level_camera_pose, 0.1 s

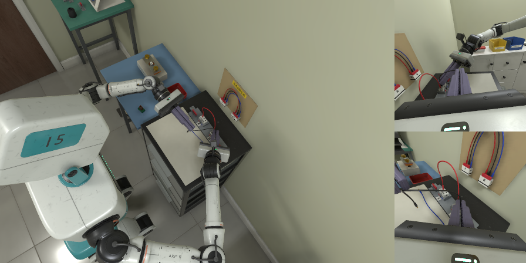R 176 1075 500, 16 50 85, 98 0 -18, 5. L 57 993 486, 68 22 -70, -71 0 -70, 3. Base. Camera 1128, 8 90 42, 100 -8 0
R544769375516550585598500482005 L514748371568522430429500430003 B500500500

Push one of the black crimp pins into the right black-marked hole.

R544772375516552584598500481000 L515749372568522430429500430006
